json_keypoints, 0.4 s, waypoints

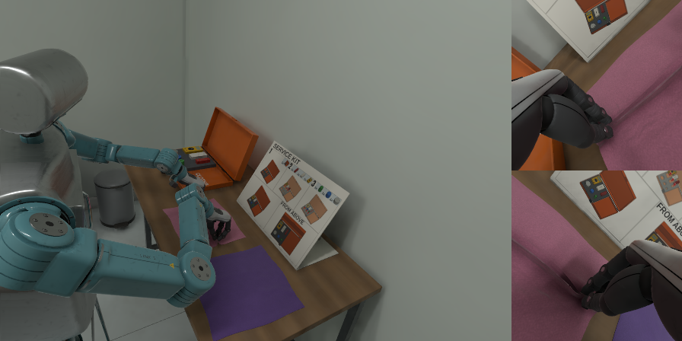R 529 29 26, 0 0 -100, 100 0 0, 0, tips 15 39 125, 24 50 126, 5 49 125. L 527 247 25, 0 0 -100, -100 -1 0, 0, tips 17 -37 125, 23 -49 125, 5 -47 124. Base. Camera 165 -702 730, 49 74 -47, 86 -50 12
{"right": {"points": [528.7, 28.8, 145.7, 518.8, 29.2, 25.7, 538.8, 29.3, 25.7], "thumb": [15.1, 38.6, 125.3], "index": [23.5, 50.0, 125.6], "middle": [4.8, 49.2, 125.0]}, "left": {"points": [527.4, 247.2, 145.3, 517.4, 247.2, 25.3, 537.4, 247.3, 25.3], "thumb": [16.5, -37.3, 124.8], "index": [23.2, -49.5, 125.5], "middle": [4.8, -47.4, 124.2]}, "base": [0.0, 0.0, 0.000]}

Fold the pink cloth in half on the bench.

{"right": {"points": [577.1, 30.2, 209.8, 567.2, 30.7, 89.8, 587.2, 30.8, 89.8], "thumb": [16.6, 56.4, 118.9], "index": [20.3, 38.5, 120.7], "middle": [4.9, 45.0, 122.8]}, "left": {"points": [575.9, 246.8, 209.8, 565.9, 246.8, 89.8, 586.0, 246.9, 89.8], "thumb": [16.8, -52.5, 119.7], "index": [20.3, -39.1, 121.3], "middle": [4.5, -45.1, 123.2]}, "base": [0.0, 0.1, 0.000]}
